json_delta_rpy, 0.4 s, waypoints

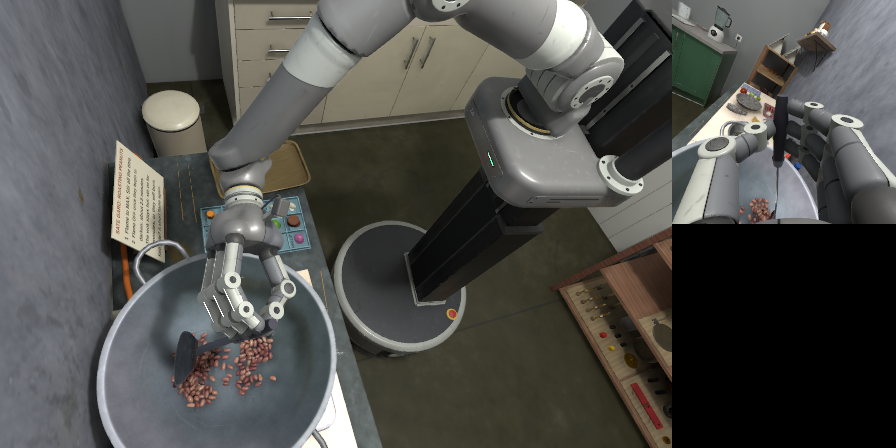R 623 372 424, -6 100 -5, 86 8 50, 9, tips 0 -22 175, 30 11 178, 0 11 178, -30 11 177. Base. Camera 615 505 950, -21 -47 -86, -98 11 18

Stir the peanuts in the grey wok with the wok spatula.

{"arm": {"position": {"x": -39.1, "y": 4.1, "z": 1.9}, "rotation": {"roll": 0.8, "pitch": 9.1, "yaw": -0.4}, "grip": 0.00, "thumb": {"thumb_x": 0.0, "thumb_y": 28.8, "thumb_z": -13.7}, "index": {"index_x": 0.0, "index_y": -16.6, "index_z": -7.6}, "middle": {"middle_x": 0.0, "middle_y": -18.9, "middle_z": -9.0}, "ring": {"ring_x": 0.0, "ring_y": -13.8, "ring_z": -5.6}}}
